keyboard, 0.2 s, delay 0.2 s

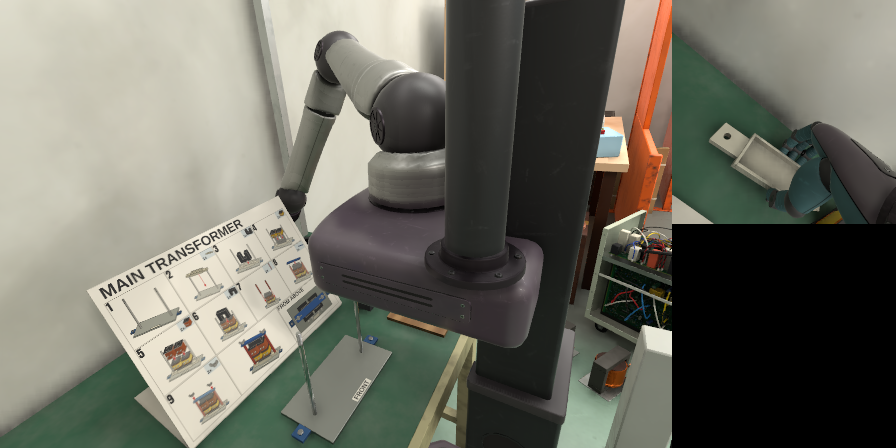R -249 519 894, 4 100 -3, -86 5 50, 44, tips 15 16 124, 21 75 126, 4 75 125, -13 75 122, -27 71 109. Base. Camera 539, -5 42 91, 99 12 0

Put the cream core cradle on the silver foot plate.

> d1 r40 x15
